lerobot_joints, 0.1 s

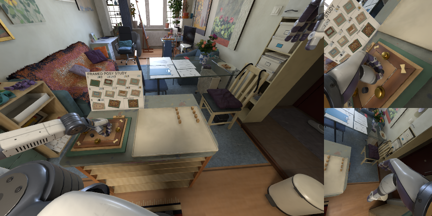R joints 125 30 -80 74 -94 98 -137, 590 -161 543, 0 0 -100, 100 0 0, 96, tips 15 -12 123, 21 106 124, 4 106 125, -13 107 122, -28 104 102. L joints 94 116 -118 126 52 -40 36, 339 497 59, -1 0 -100, -98 -19 1, 9, tips 14 -32 124, 23 -57 126, 5 -55 125, -10 -43 56, -22 -42 51. Torso joints 718. Base. Head 25 41. Camera 126 35 598, 68 32 -66, 42 -91 0
{"right_j1.pos": 125.2, "right_j2.pos": 30.1, "right_j3.pos": -80.5, "right_j4.pos": 73.7, "right_j5.pos": -93.9, "right_j6.pos": 97.9, "right_j7.pos": -136.8, "right_grip.pos": 100, "right_thumb_x.pos": 15.0, "right_thumb_y.pos": -12.0, "right_thumb_z.pos": 123.1, "right_index_x.pos": 21.1, "right_index_y.pos": 105.6, "right_index_z.pos": 124.2, "right_middle_x.pos": 4.0, "right_middle_y.pos": 106.3, "right_middle_z.pos": 125.3, "right_ring_x.pos": -12.5, "right_ring_y.pos": 106.7, "right_ring_z.pos": 121.6, "right_little_x.pos": -28.1, "right_little_y.pos": 104.4, "right_little_z.pos": 102.2, "left_j1.pos": 94.5, "left_j2.pos": 116.3, "left_j3.pos": -117.8, "left_j4.pos": 125.5, "left_j5.pos": 52.4, "left_j6.pos": -39.8, "left_j7.pos": 35.7, "left_grip.pos": 9, "left_thumb_x.pos": 14.3, "left_thumb_y.pos": -32.2, "left_thumb_z.pos": 124.4, "left_index_x.pos": 23.1, "left_index_y.pos": -56.6, "left_index_z.pos": 125.7, "left_middle_x.pos": 4.5, "left_middle_y.pos": -55.2, "left_middle_z.pos": 125.5, "left_ring_x.pos": -10.0, "left_ring_y.pos": -42.9, "left_ring_z.pos": 56.0, "left_little_x.pos": -21.6, "left_little_y.pos": -41.7, "left_little_z.pos": 51.2, "t1.pos": 718.1, "forward.pos": 0.0, "left.pos": 0.0, "turn_left.pos": 0.0, "pan.pos": 24.8, "tilt.pos": 41.3}

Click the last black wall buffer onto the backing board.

{"right_j1.pos": 125.2, "right_j2.pos": 30.1, "right_j3.pos": -80.5, "right_j4.pos": 73.6, "right_j5.pos": -93.9, "right_j6.pos": 97.8, "right_j7.pos": -136.9, "right_grip.pos": 100, "right_thumb_x.pos": 14.9, "right_thumb_y.pos": -12.0, "right_thumb_z.pos": 123.1, "right_index_x.pos": 21.1, "right_index_y.pos": 105.6, "right_index_z.pos": 124.3, "right_middle_x.pos": 3.9, "right_middle_y.pos": 106.3, "right_middle_z.pos": 125.3, "right_ring_x.pos": -12.6, "right_ring_y.pos": 106.7, "right_ring_z.pos": 121.6, "right_little_x.pos": -28.1, "right_little_y.pos": 104.3, "right_little_z.pos": 102.2, "left_j1.pos": 94.5, "left_j2.pos": 116.1, "left_j3.pos": -117.8, "left_j4.pos": 125.7, "left_j5.pos": 52.4, "left_j6.pos": -40.2, "left_j7.pos": 36.1, "left_grip.pos": 0, "left_thumb_x.pos": 18.5, "left_thumb_y.pos": -63.4, "left_thumb_z.pos": 111.1, "left_index_x.pos": 20.3, "left_index_y.pos": -41.1, "left_index_z.pos": 119.3, "left_middle_x.pos": 5.1, "left_middle_y.pos": -41.1, "left_middle_z.pos": 117.7, "left_ring_x.pos": -10.1, "left_ring_y.pos": -43.1, "left_ring_z.pos": 55.5, "left_little_x.pos": -21.1, "left_little_y.pos": -40.8, "left_little_z.pos": 51.1, "t1.pos": 718.0, "forward.pos": 0.0, "left.pos": 0.0, "turn_left.pos": 0.0, "pan.pos": 24.8, "tilt.pos": 41.2}
